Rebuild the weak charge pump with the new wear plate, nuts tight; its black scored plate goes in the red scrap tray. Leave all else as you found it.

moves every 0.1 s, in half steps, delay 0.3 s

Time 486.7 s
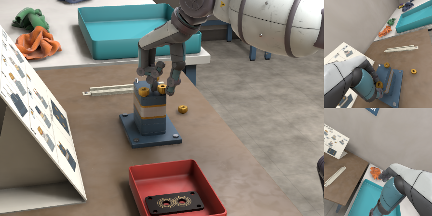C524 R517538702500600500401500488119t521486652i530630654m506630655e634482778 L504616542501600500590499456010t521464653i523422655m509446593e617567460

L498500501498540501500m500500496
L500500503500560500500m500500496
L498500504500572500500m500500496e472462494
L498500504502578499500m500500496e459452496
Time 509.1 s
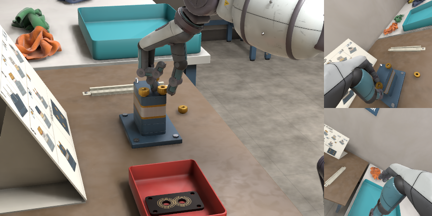C524 R517538702500600500401500488119t521486652i530630654m506630655e634482778 L504616542501600501593500464011t521466653i524423656m509445593e618568461

L498500501500560500500i502516495m500500496
L498500501500574500500m500500496e474458492
L498500501500580500500m500500496e461448495
L497500502502580499500t503483495m500500496
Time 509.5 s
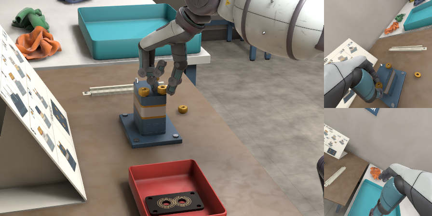C524 R517538702500600500401500488119t521486652i530630654m506630655e634482778 L504616542500600499586500449007t521463653i524424655m509446589e616566460

L497500502502582499500
L498500504500588497500m500500496
L498500504500592497500
L499500506500594497500e420498554
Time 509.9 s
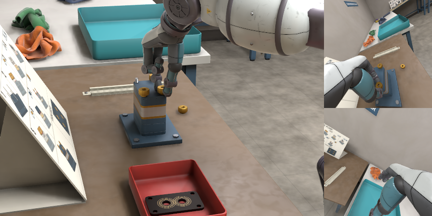C524 R517538702500600500401500488119t521486652i530630654m506630655e633482778 L504616543499600499546500411008t521463653i524424655m509446583e608560462

L499500506500592497500m500499498
L501500507499592498500
L502500506499584498500t500491498i501508498
L502500506498570497500t499500500i500499500m500501501e440484547
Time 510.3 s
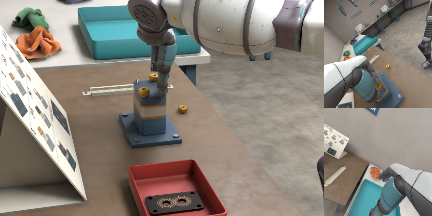C524 R517538701500600500401500488119t521486652i530630654m506630655e633481778 L504616543499600500483500401008t522464653i524424655m509446580e594560472

L501500504498546497500
L498500504496522498500t500499500i500499500
L500500503t500499499i500499500
L501498502t500500499i500498500
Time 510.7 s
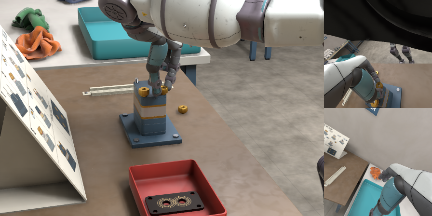C524 R517539702500600500401500488119t521486652i530630654m506630655e633482778 L504616543499600501435500424011t522466654i524424655m509445580e583558480

L502500499500500500500t500504499i499495500m500500501
Li499494500m500500503
L500500500m500500508
L500500500500488500500t500499501m500500506
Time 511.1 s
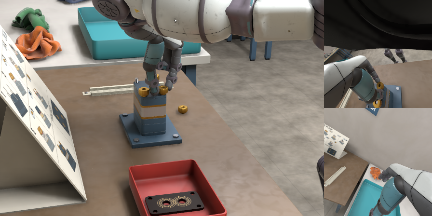C524 R517538702500600500401500488119t521486652i530630654m506630655e634482778 L504616544500600500431499428012t521467653i524423655m509446580e582558481

L500500500500466500500
L499500498500446500500m500500503
L499498496500434500500t500498500
L499500496501428502500m500500503e560506451
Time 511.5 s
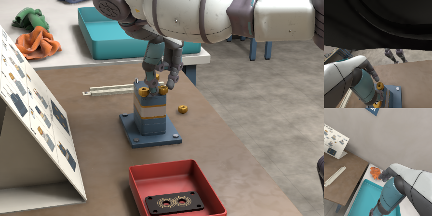C524 R517539702500600500401500488119t521486652i530630654m506630655e634482778 L504616544500600500435499424018t522469653i523417655m509446587e584559480

L499500496501426502500m500500503
L500500497504426502500
L500498497504426502500m499499502
L500498497502426503500e564492455
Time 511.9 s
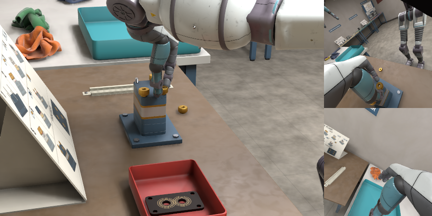C524 R517538702500600500401500488119t521486652i530630654m506630655e634482778 L504616543500600498477499403016t522468654i523417655m509446590e594560471

L500500497501426502500
L500500497501426502500
L502502499502426503500
L500500497501426504500t500496500i501504500
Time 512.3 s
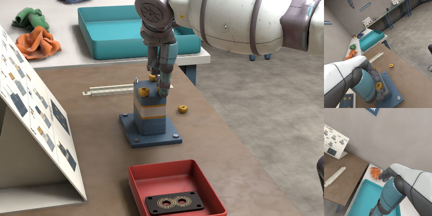C524 R517538702500600499401500488119t521486652i530630654m506630655e634482778 L503616543501600499529499404016t522467653i523417655m508446592e606559463

L500500497500426503500t500494500i501506500
L502500499500430503500
L502500499500436503500t500500499i500506500
L500500500500452503500t501497499i500503499
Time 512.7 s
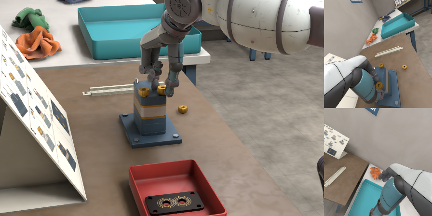C524 R517539702500600500401500488119t521486652i530630654m506630655e634482778 L503616542501600499569499427014t522466653i523417655m508445593e613558459

L500500500500476503500t501490498i501509497m500500498
L500500500498502501500t502483496i502514495m501501496
L500498500500526500500t502484496i502513496m501500496
L500498503500546500500t501491498i501508498m500500496e490466490
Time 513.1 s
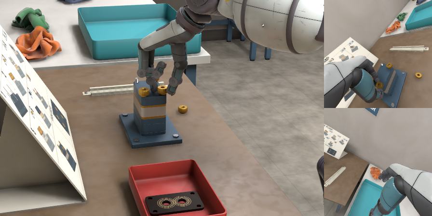C524 R517539702500600500401500488119t521486652i530630654m506630655e634482778 L504616542500600500594500465010t521464653i524423655m508445593e616562458

L500500503500562500500t501493498i501506498m500500496
L500500503500572500500t502491498i501509498m500500496
L498500504502576499500t502489497i502511497m500500496
L498498504502576499500t502488497i502512497m500500496
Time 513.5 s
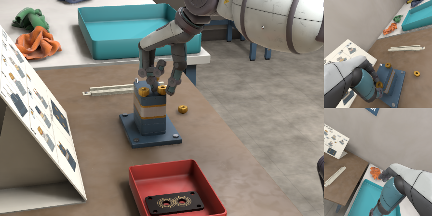C524 R517538701500600500401500488119t521486652i530630654m506630655e633482778 L504616542500600500587500450008t521462653i523423655m509445588e616559457

L501500504500580497500t501486496i502514496m500500496
L502500506500586497500t501484495i502515495m500500496
L502500506500590497500t502483495i503516495m500499497e427504546
L502500506500592497500
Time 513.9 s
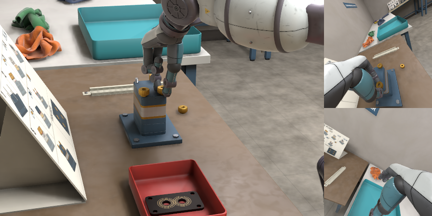C524 R517538702500600500401500488119t521486652i530630654m506630655e633482778 L503616542499600499544500410008t521463653i524423655m509445582e607557461

L502498506498592497500
L504498505498592497500t503484496i502514496
L504498505498582497500t501492498i500507498e429488558
L504498505498568497500t499500500i500499500
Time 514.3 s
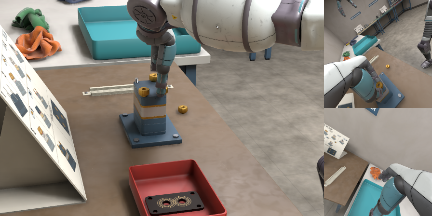C524 R517539702500600500401500488119t521486652i530630654m506630655e633482778 L503616543498600501482501402008t520463653i524424655m509444579e593558471

L504498505496544498500t499500500
Lt499500500i500499500
L503500500496504498500t500499499i500499500
Lt500500499i500498500
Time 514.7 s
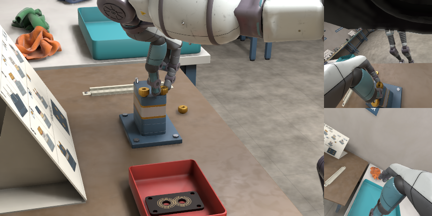C524 R517538702500600500401500488119t521486652i530630654m506630655e633481778 L504616543499600502434501425011t521465653i524423655m509444579e582556480

Lt500502499i500496500
hold
L500500500500484500500
L499500498500460500500
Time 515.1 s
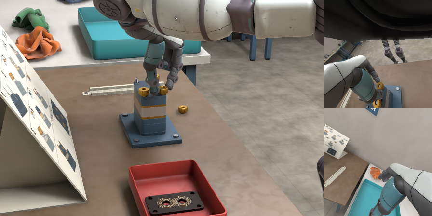C524 R517538702500600500401500488119t521486652i530630654m506630655e634482778 L504616543499600500431500428013t520467653i524421655m509444579e582556481

L499502496500432500500e550508454
L499502496500408500500t500499500i499499500m500501504
L499500493501396502500
L499498493502392503500t501499501m500501507e593496430
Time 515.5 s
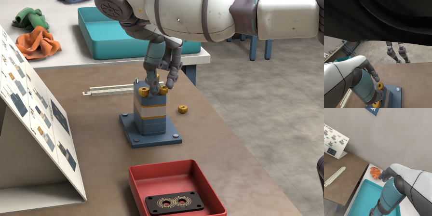C524 R517539702500600500401500488119t521486652i530630654m506630655e634482778 L504616544500600499445499416016t520468653i524418655m509444579e587557476

L501498494502398503500i500499500m500500506
L500500497502408503500m500500506
L502502499502418503500t501498500i500501500m500500507
L500500497502422503500t500495500i500504500e555502473
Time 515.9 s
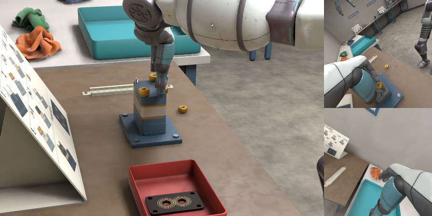C524 R517538701500600500401500487119t521486652i530630654m506630655e634482778 L504616542501600498514498401015t520467653i523418655m509446585e603556463

L502500499501422504500t500494500i500504500e551536491
L502500499501424504500t500495500i500505500e547570509
L503502498501428504500t501500499i501505500e535572516
L500500497500438503500t501497499i500501499
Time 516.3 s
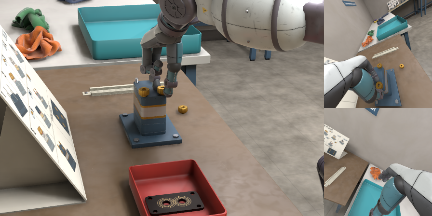C524 R517538702500600499401500488119t521486652i530630654m506630655e634482778 L504616542502600499567498426011t521464653i523419655m509446592e613558458

L499500498498462501500t501491498i501507498m500500498
L499500498498490501500t502485496i502513496m500501496
L500500500498518501500t502482495i502516495
L500500500498538501500m500500496
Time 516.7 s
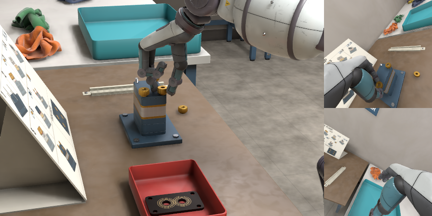C524 R517539702500600500401500488119t521486652i530630654m506630655e634482778 L504616542501600500593499464009t521463653i523421655m509446593e618568461

L498500501500560500500m500500496
L498500504500574500500m500500496e474458492
L498500504502580499500m500500496e461450495
L498500501502580499500
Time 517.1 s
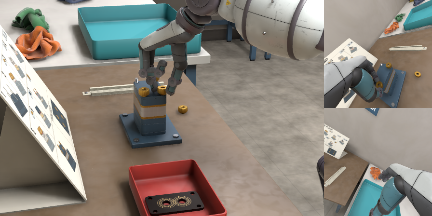C524 R517538702500600500401500488119t521486652i530630654m506630655e634482778 L504616542500600499586500449007t521461653i523422654m509446588e617566460

L500500503500582497500m500500496
L501500504500588497500
L499500506500592497500e428502548
L501500507500592497500m500499498
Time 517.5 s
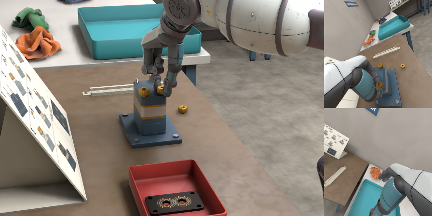C524 R517539702500600500401500488119t521486652i530630654m506630655e633482778 L504616542499600499546500411007t521461653i523422654m509446583e608560462

L502500506499592498500
L505500506498594497500
L505500506498586497500t501492498i501507498e426486558
L502500506498568497500t501500500i500499500m500501501e440484547
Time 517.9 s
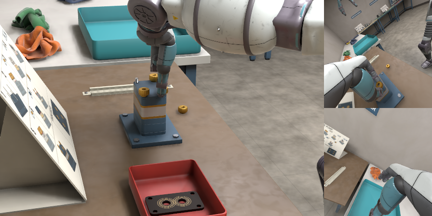C524 R517538701500600500401500488119t521486652i530630654m506630655e633481778 L504616542498600500484500401007t521462653i523423654m509446580e594560471

L504498505498546497500
Lt499500500i500499500
Li500499500
Lt499499499i500498500
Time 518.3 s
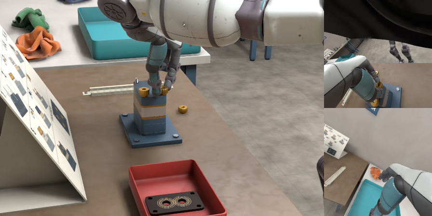C524 R517539702500600500401500488119t521486652i530630654m506630655e633482778 L504616543499600501435500424010t523464654i523422654m509446580e583558480

Lt498500499i499497500
hold
L500500500500488500500i500499500
L500500500500466500500t499499499
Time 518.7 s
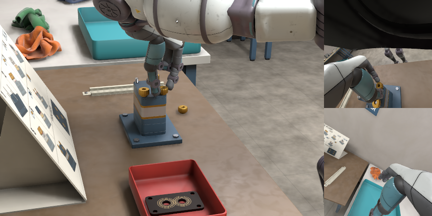C524 R517538702500600500401500488119t521486652i530630654m506630655e634482778 L504616543499600500431500427012t522466654i523421654m509446580e582558481

L499502498500446500500
L499500498500434500500
L499500498501428502500e559506452
L499500498501426502500t501499500
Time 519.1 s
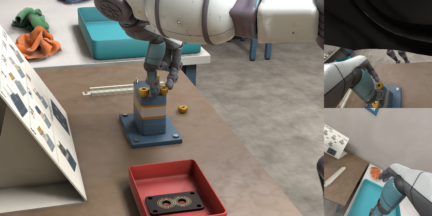C524 R517539702500600500401500488119t521486652i530630654m506630655e634482778 L504616543500600500439500421014t520467653i523419654m509446580e584559480

L500500497501426502500
L500500497502426503500
L500498497502426503500t501499500e564494455
L500500497502426503500
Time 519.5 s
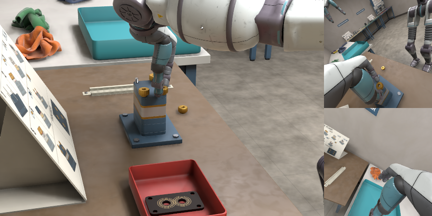C524 R517538702500600500401500488119t521486652i530630654m506630655e634482778 L503616543501600498490499401014t520467653i523419654m509446580e598560469

L500500497502426503500
L502502499502426503500
L500500497501426502500t501501501i500501501m499499513
L500500497501426502500i500502501
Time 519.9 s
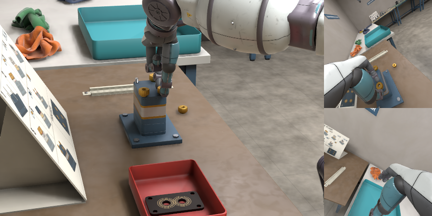C524 R517538702500600500401500488119t521486652i530630654m506630655e634482778 L503616542501600499541499409013t521466653i523419654m509446580e609559461

L502500499500430503500i500504500
L502500499500436503500t500501500i501506500
L502500499500452503500i501506500e507510499
L502500499500474503500t500497499i500501499
